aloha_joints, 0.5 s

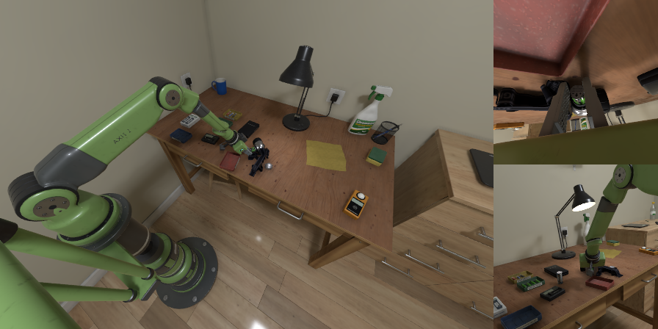R joints 8 70 77 -85 19 101, 586 -151 8, 43 -35 -83, 62 78 0, 24. Camera 66 -441 631, 55 32 -77, 51 -86 0
[0.142, 1.226, 1.346, -1.489, 0.336, 1.766, 0.23]

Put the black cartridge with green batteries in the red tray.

[0.144, 1.214, 1.360, -1.411, 0.321, 1.695, 0.00]
